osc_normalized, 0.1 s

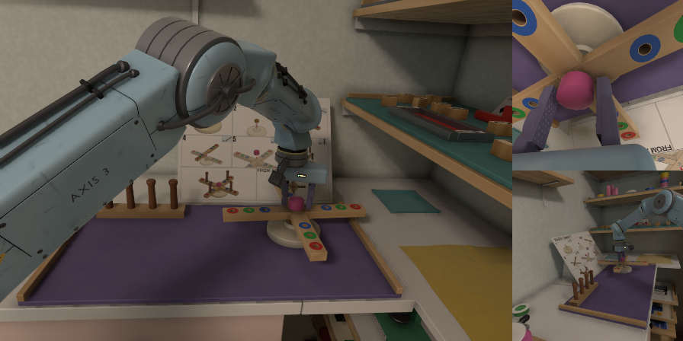R 561 -432 90, 0 0 -100, 25 97 0, 42. Camera -78 -294 418, 92 -9 -38, -8 -100 5

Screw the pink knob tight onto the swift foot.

[-0.023, -0.007, -0.003, -0.006, -0.014, 0.327, -0.16]
